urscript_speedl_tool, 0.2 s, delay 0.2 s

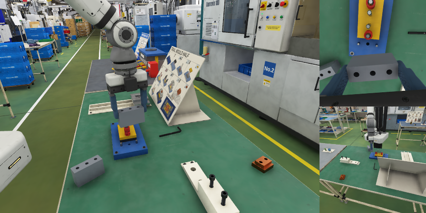R -101 256 555, 1 100 -1, 90 0 44, 80. Base. Camera 405, -2 40 91, 100 4 0

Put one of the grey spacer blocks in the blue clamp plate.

speedl(in_tool([0.218, 0.003, -0.012, 0.01, -0.02, 0.28]), a=5)
rq_move(93)
set_base([0.000, 0.000, 0.00])
